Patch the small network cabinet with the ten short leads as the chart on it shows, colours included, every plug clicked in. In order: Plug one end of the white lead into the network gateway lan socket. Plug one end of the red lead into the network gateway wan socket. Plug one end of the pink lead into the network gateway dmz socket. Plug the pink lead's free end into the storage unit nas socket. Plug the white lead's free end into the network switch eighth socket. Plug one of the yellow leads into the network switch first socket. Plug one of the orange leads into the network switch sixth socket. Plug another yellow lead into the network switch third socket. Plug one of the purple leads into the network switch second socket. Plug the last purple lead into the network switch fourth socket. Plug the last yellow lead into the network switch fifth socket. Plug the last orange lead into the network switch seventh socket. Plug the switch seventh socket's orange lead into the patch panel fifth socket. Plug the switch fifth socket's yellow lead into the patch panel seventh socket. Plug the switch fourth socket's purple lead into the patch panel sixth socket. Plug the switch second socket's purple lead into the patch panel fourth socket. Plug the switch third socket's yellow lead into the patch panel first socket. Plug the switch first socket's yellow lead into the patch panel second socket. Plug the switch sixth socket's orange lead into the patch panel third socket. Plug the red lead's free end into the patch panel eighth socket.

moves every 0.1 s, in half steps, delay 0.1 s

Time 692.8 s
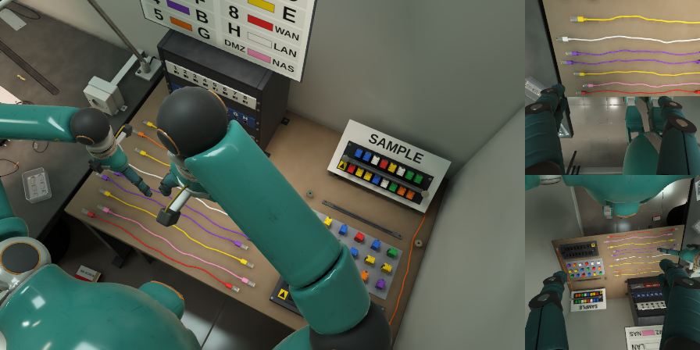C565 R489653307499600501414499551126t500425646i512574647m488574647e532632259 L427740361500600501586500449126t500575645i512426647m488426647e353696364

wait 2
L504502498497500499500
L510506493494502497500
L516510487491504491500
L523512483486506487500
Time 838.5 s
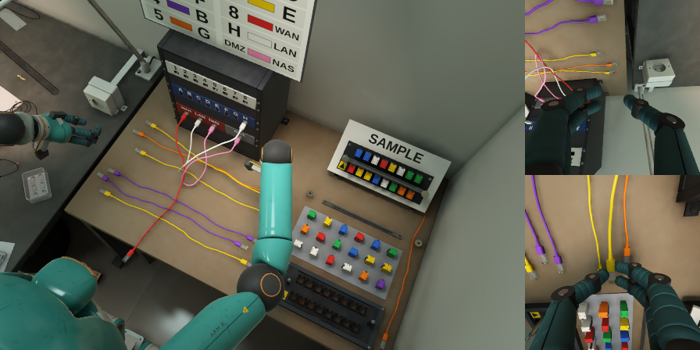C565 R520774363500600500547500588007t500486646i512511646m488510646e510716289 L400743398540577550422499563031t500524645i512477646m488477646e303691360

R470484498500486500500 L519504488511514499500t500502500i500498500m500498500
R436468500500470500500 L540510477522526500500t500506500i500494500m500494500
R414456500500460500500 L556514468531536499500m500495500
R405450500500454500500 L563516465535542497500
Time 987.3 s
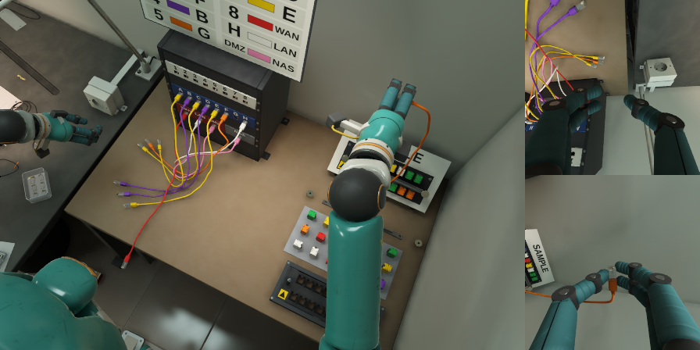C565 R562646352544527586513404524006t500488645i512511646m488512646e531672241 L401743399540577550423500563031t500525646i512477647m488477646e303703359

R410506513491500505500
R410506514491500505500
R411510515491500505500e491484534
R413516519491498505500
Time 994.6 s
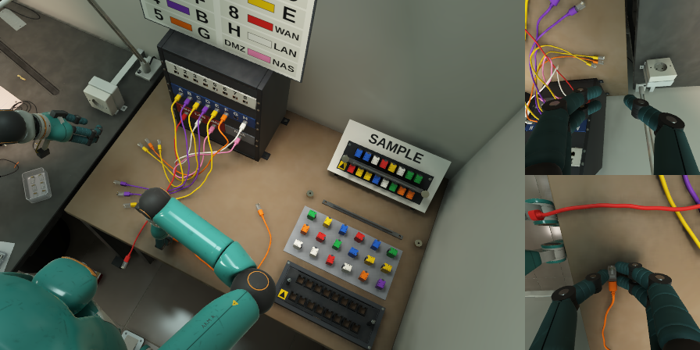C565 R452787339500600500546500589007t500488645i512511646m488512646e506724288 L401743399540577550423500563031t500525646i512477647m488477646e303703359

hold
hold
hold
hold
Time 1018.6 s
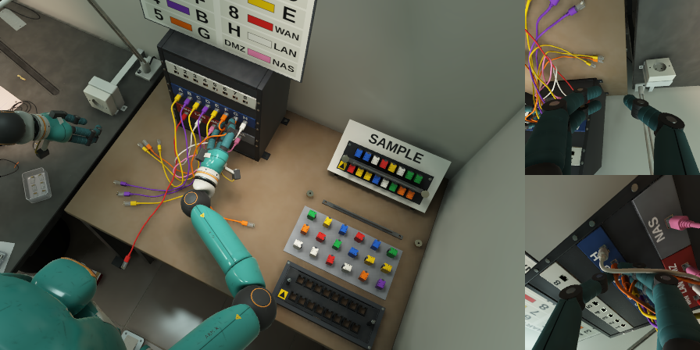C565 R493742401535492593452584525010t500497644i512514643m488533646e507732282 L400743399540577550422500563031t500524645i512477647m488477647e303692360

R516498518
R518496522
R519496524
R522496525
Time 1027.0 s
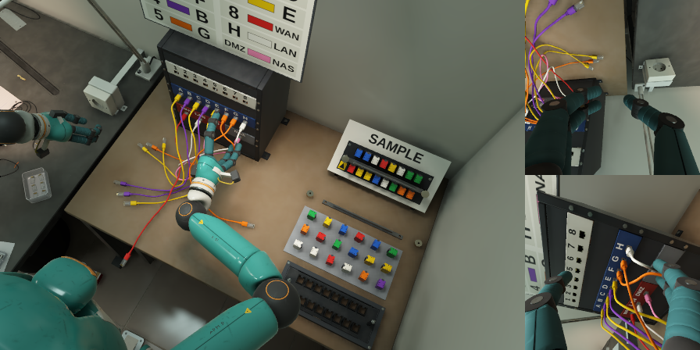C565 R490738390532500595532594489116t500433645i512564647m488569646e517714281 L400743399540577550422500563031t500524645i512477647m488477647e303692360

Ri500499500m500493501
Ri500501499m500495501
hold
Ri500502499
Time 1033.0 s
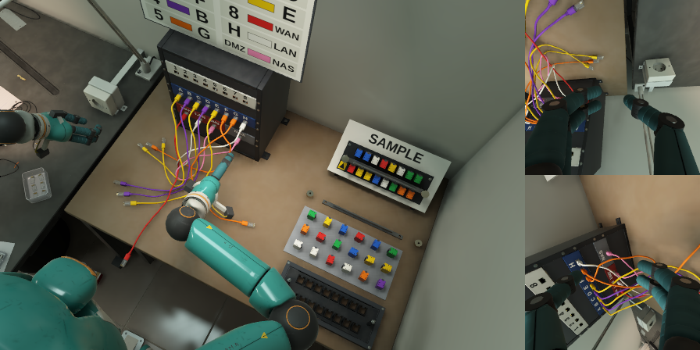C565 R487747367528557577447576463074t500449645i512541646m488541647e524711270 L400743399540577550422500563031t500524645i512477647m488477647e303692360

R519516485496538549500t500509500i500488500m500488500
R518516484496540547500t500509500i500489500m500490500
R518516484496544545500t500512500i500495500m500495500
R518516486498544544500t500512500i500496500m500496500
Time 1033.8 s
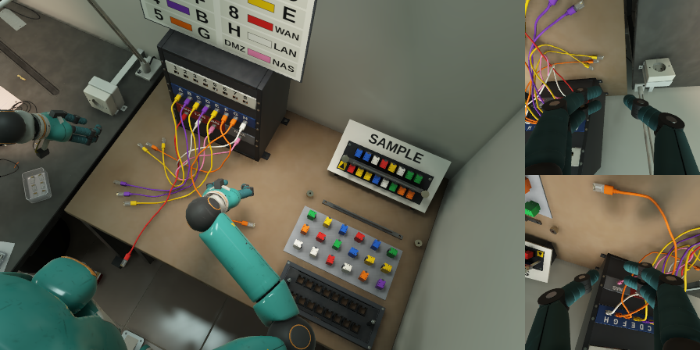C565 R495755360523578558403518514032t500474645i512523646m488523646e523720265 L400743399540577550422500563031t500524645i512477647m488477647e303692360

R519518485493550535500t500517495i500489497m500490497
R519516485493550535500t500501501i500503501m500503501
R519516485495552534500t500495502
R518518484493554531500i500508502
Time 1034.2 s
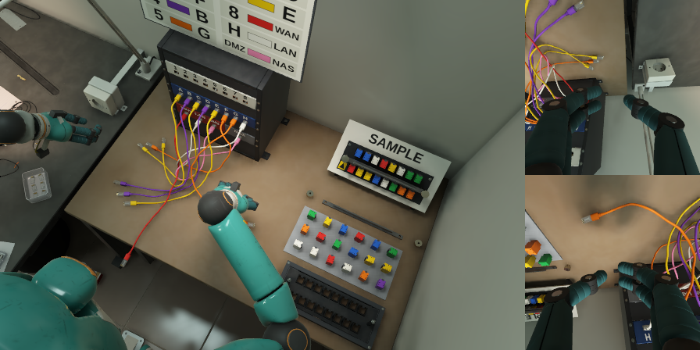C565 R500759356519587545417490554019t500482644i512518645m488518645e521725264 L400743399540577550422500563031t500524645i512477647m488477647e303692360

R518516484492556529500
R518516486492556527500m500501500
R519516485491556525500
R519516485491556525500
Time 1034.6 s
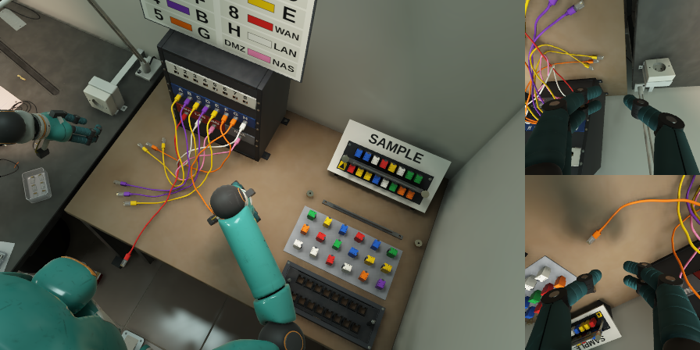C565 R504762352516592535445479581030t500476646i512523647m488523647e520728265 L400743399540577550422500563031t500524645i512477647m488477647e303692360

R521518484490556523500
R519518485489556522500
R518518486488558520500
R518518486489560517500
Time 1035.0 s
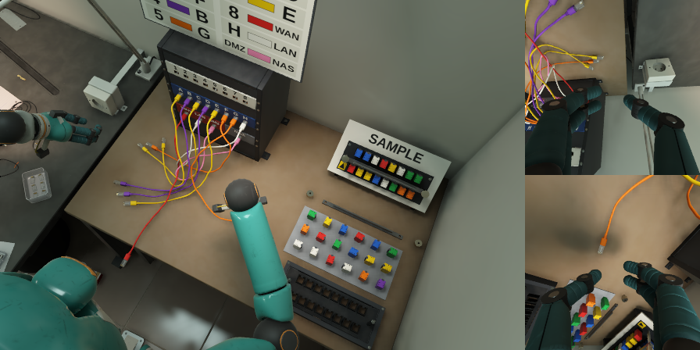C565 R508766349510597521488480597030t500476646i512523647m488523647e517731266 L400743399540577550422500563031t500524645i512477647m488477647e303692360

R516520487487558514500e497494511
R510524493484558513500e499486516
R504528500486558512500e490496523
R499538503487548509500
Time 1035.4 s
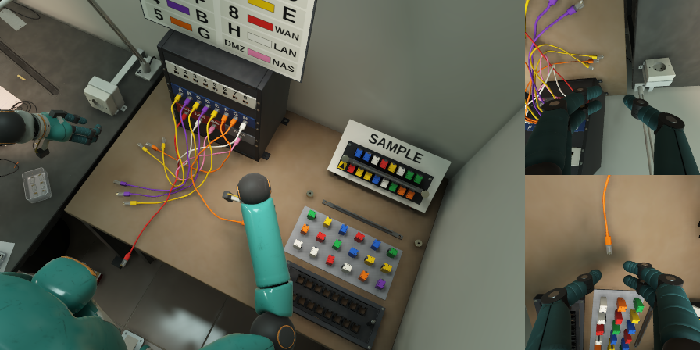C565 R511772346504600506539493592031t500476646i512523647m488523647e515732270 L400743399540577550422500563031t500524645i512477647m488477647e303692360

R501536502491536505500
R500524500496520502500
hold
R500500500500500500500
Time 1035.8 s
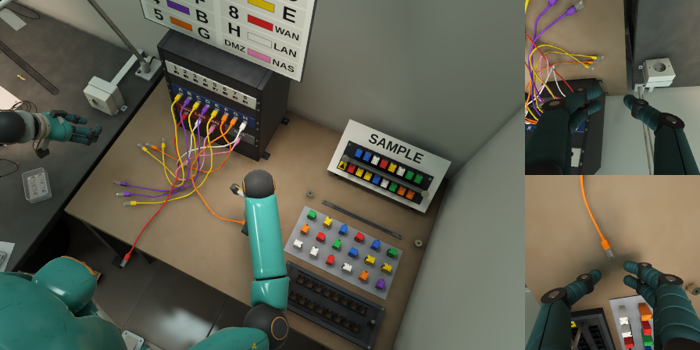C565 R511778346501600500559499581031t500476646i512523647m488523647e512733272 L400743399540577550422500563031t500524645i512477647m488477647e303692360

hold
R498500501500498500500t500505500i500496500m500495500
R493502504500486500500t500505499i500497499m500496499
R487506505500472500500t500515494i500488496m500488496
R483508507500466500500t500504499i500497499m500497499
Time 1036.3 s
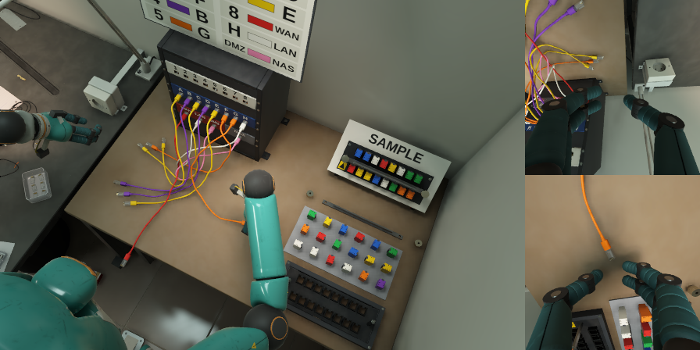C565 R510778346501600500555499583025t500479646i512521646m488520647e512733273 L400743399540577550422500563031t500524645i512477647m488477647e303692360

R483508507501466502500t500512495i500491497m500491497
R483512507501468502500t500494503i500503502m500504502
R485518506500470500500m500504502
R491530505500480500500
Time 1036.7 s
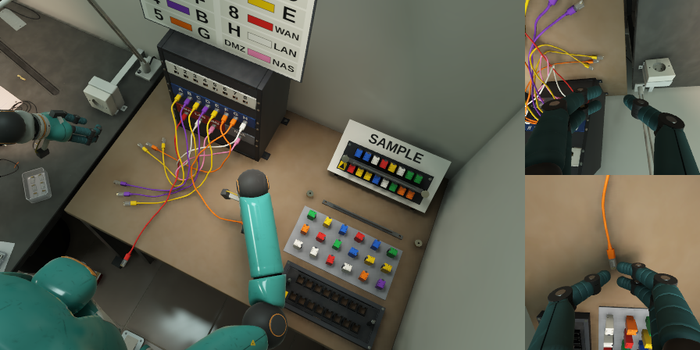C565 R506780347500600501533499594008t500489642i512514644m488513644e512733273 L400743399540577550422500563031t500524645i512477647m488477647e303692360

R496540502500492500500
R500540500
R500528500
R500514500
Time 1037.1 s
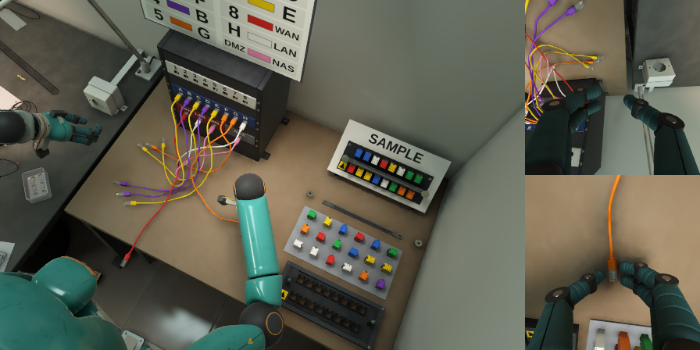C565 R505789348500600500524500597020t500481645i512518646m488518646e510736274 L400743399540577550422500563031t500524645i512477647m488477647e303692360

hold
hold
hold
R500506500t500503500i500497500m500497500
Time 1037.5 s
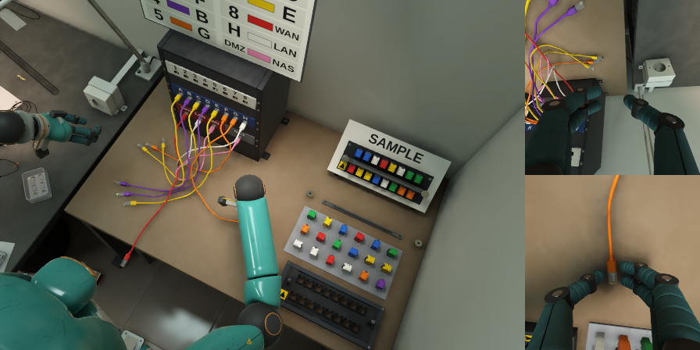C565 R505789348501600500524500597021t500480645i512518646m488518646e510736274 L400743399540577550422500563031t500524645i512477647m488477647e303692360

Rt500504500i500496500m500496500
R500504500
Rt500504500i500496500m500496500
Rt500505500i500496500m500496500
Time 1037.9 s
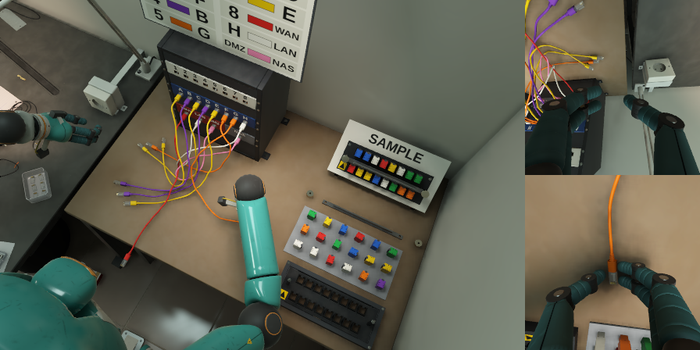C565 R505789348500600500524500597015t500482645i512514646m488515646e510736274 L400743399540577550422500563031t500524645i512477647m488477647e303692360

Ri500496500m500496500
Rt500505500i500496500m500496500
Rt500503500i500496500m500496500
Rt500501500i500501500m500495500
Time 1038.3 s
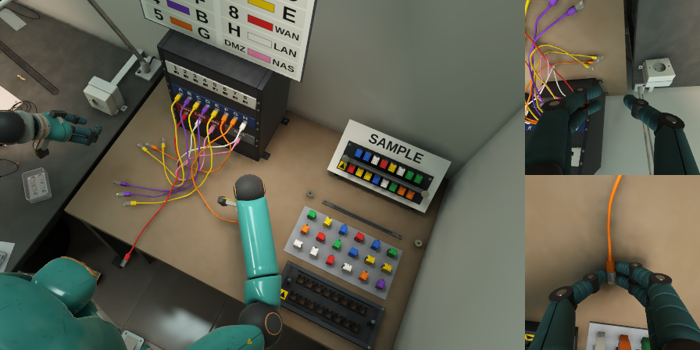C565 R505788348500600500524500597010t500484646i512511647m488511647e510736274 L400743399540577550422500563031t500524645i512477647m488477647e303692360

Rt500504498i500498499m500499499
Rt500508497i500495498m500497498
Rt500512495i500492497m500495497
R500500500t500511496m500494497 L504500498502502499500t500504500i500496500m500496500
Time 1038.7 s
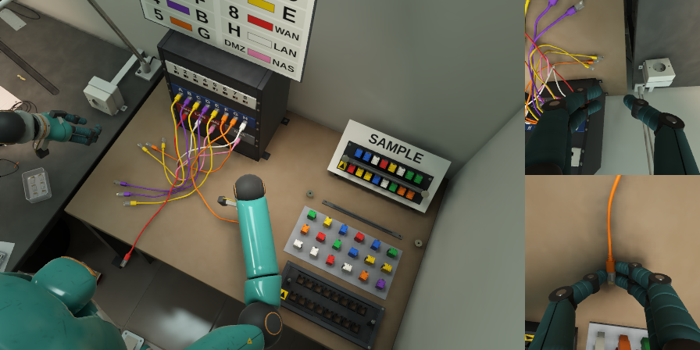C565 R505789348500600500524500597008t500485645i512511646m488510646e510736274 L400743399540577550422500563031t500524645i512477647m488477647e303692360

R500474500m500493497 L517504484511516499500t500506500i500494500m500494500
R497442499500498500500t500509497 L534510471522530500500t500505500m500495500
R483420502500492500500i500492497 L548514459530540498500
R464416501500484500500e522450516 L556516452534546496500
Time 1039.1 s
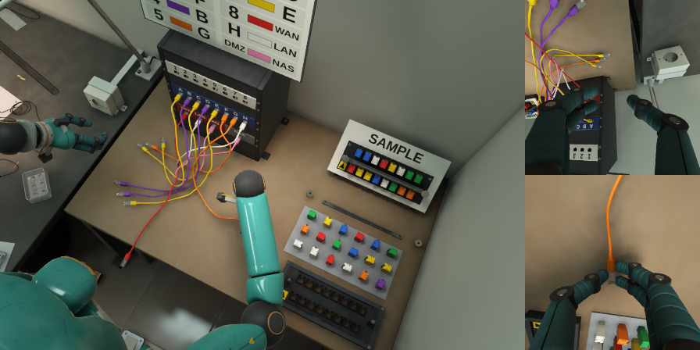C565 R504778348500600500521499598007t500486645i512511646m488510646e512732275 L407745393551569552436490576041t500530645i512471647m488471647e303696360

R439422505500480500500e525434521 L559518449538548496500
R420436503500480500500e516432530 L559518449540548495500
R412446503498480501500e503438537 L559518449541546492500
R410446504498480501500e495440541 L562518450542544489500
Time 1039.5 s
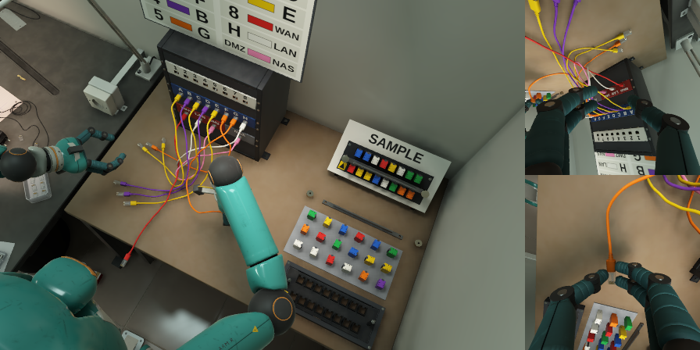C565 R488763349501600501506499600007t500486645i512511646m488510646e515718281 L421748382571551548464467587042t500530645i512471647m488471647e305706360

R411446506498480501500e487444545 L563518449542544489500
R414446504498480501500e483442545 L563518449544542488500
R428454504501482502500e481454537 L563518449546540485500
R444464505501486502500e483464527 L567516447546540480500
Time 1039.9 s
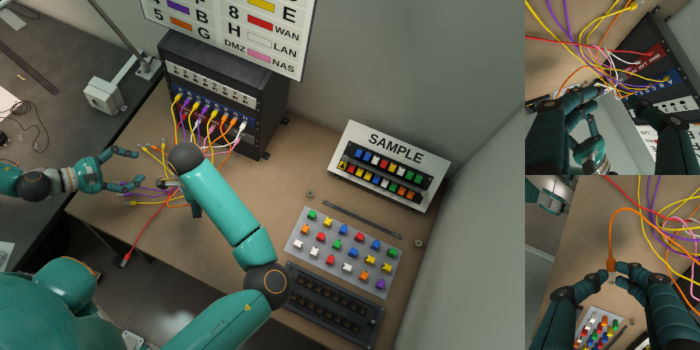C565 R471753350501600501493500600007t500486645i512511646m488510646e513709288 L433751372586532538485444581042t500530645i512471647m488471647e309717359

R467482502e489480517 L569518446545538479500
L567516447544536477500
L561516452539530480500
L548512462532522483500
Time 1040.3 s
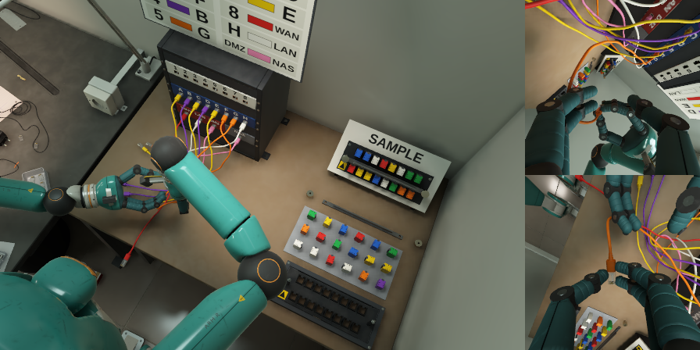C565 R465749351500600501488499599007t500486645i512511646m488510646e510704292 L448755360598508519494421561042t500530645i512471647m488471647e315738352

L526506477517512489500
hold
L500500500
L500502500500500500500
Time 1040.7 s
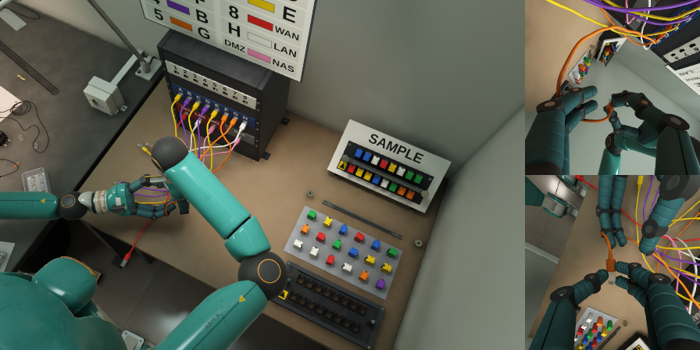C565 R465749351500600501488499599007t500486645i512511646m488510646e510704292 L453756356599500513493415553042t500530645i512471647m488471647e320750343

hold
L501498497t500496500i500504500m500504500
L504492487509504500500t500495500i500505500m500505500
L507486474516508501500t500495500i500505500m500505500
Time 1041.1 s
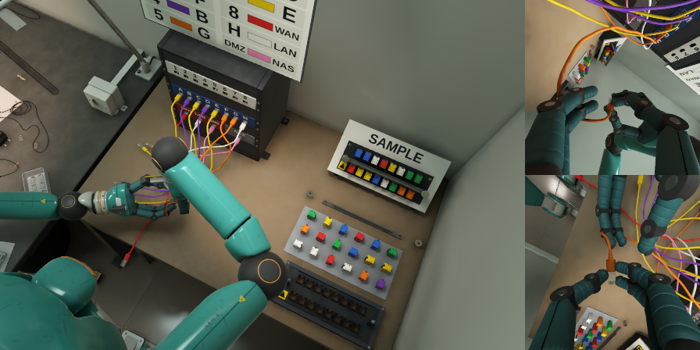C565 R465749351500600501488499599007t500486645i512511646m488510646e510704292 L453755355599499511494414551036t500527645i512474647m488474647e320750343

L512482467519508501500t500496499i500503499m500503499
L519480467518508500500t500486496i500510497m500511497
L526488482511506499500t500495499i500504499m500504499
L533496494504502500500t500502501i500499501m500498501
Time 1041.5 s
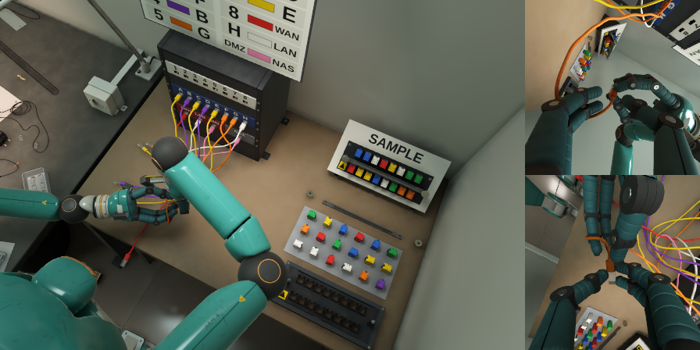C565 R465749351500600501488499599007t500486645i512511646m488510646e510704292 L456752348600498506496409541021t500518644i512480645m488481645e322747347

L522500500t500507502m500494502
L507500501m500494501
Lm500496501
Lm500497501
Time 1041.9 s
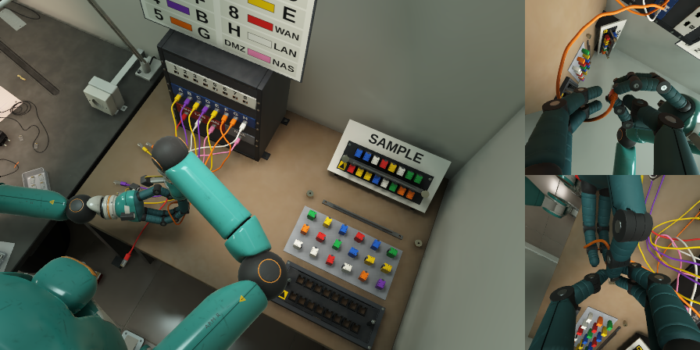C565 R465749351500600501488499599007t500486645i512511646m488510646e510704292 L460751348600498506496408540030t500524645i512477646m488476647e327747349

hold
Lt500491500i500510500m500492499
Lt500479497i500522491m500492499
Lt500480496i500522491
Lt500487497i500521489
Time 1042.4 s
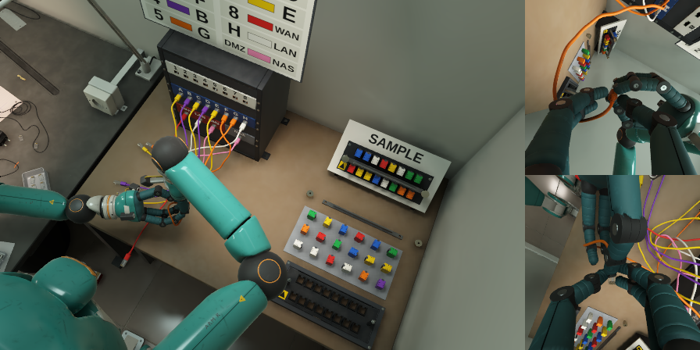C565 R465749351500600501488499599007t500486645i512510646m488510646e510704292 L460751348600498506496408540014t500510644i512490643m488469646e327747349

Lt500485495i500520488
Lt500479491
Lt500475489
hold
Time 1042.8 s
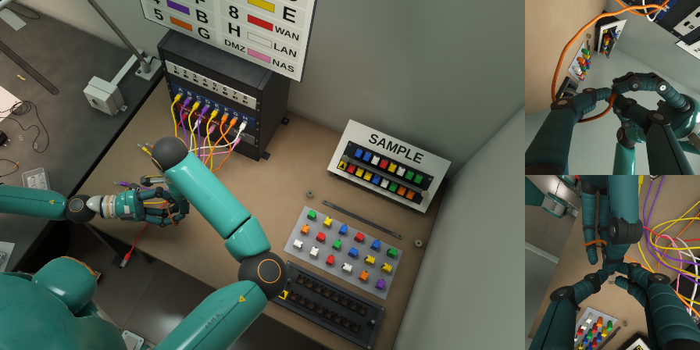C565 R465749350500600501488499599007t500486646i512510646m488510646e510704292 L460751348600498506496408540012t500507645i512489643m488468646e327747349

Lt500479489i500522487
Lt500480490i500524487
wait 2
Rt500505499i500497499m500497499
Rt500501500i500500501m500499500
Rt500499500i500502500m500502500
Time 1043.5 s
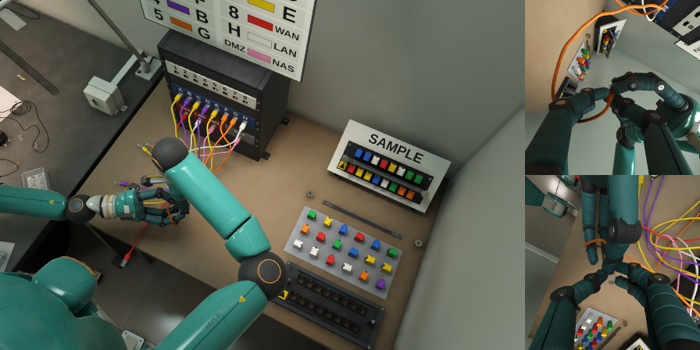C565 R465749351500600501488499599009t500484646i512510647m488510646e510704292 L460751348600498506496408540011t500506645i512488643m488468646e327747349

Rt500498499i500503500m500503500
Rt500497499i500504499m500504500
Rt500492499i500510500m500509500
Rt500492500i500511500m500510500
